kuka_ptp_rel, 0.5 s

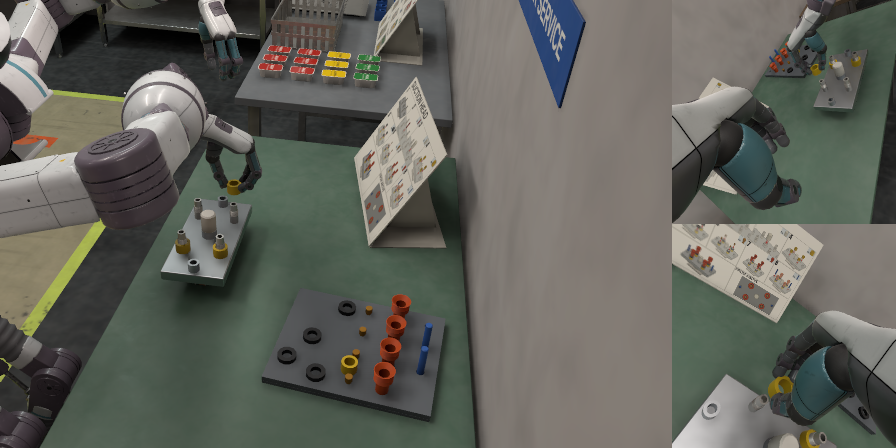R joints 140 4 -95 113 69 -88 105, 567 250 184, 1 0 -100, 100 9 1, 21, tips 22 36 153, 34 76 155, 9 79 154. L joints 104 109 -53 110 126 -79 -39, 452 579 303, 0 0 -100, -71 71 0, 50, tips 21 -23 153, 30 -93 155, 6 -94 154. Torso joints 376. Base. Camera 888 -952 981, -6 81 -59, 99 12 6

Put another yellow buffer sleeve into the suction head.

R: PTP_REL {A1 -1.84, A2 -0.95, A3 -1.55, A4 0.37, A5 -2.39, A6 0.11, A7 1.84}
R: GRIP(6.0)
L: PTP_REL {A1 0.04, A2 0.09, A3 -0.03, A4 0.03, A5 0.06, A6 0.01, A7 -0.05}
L: GRIP(49.3)
